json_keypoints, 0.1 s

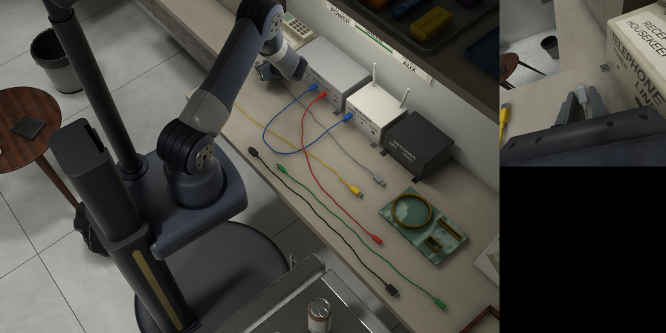R 494 354 18, -4 80 -60, 100 5 0, 25. Camera -165 -816 1418, 24 51 -83, 84 -54 -9
{"arm": {"points": [498.4, 258.3, 89.9, 471.8, 353.2, 17.9, 516.4, 355.3, 18.0]}}

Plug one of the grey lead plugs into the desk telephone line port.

{"arm": {"points": [497.7, 257.7, 89.9, 483.5, 353.2, 17.9, 503.5, 354.1, 18.0]}}
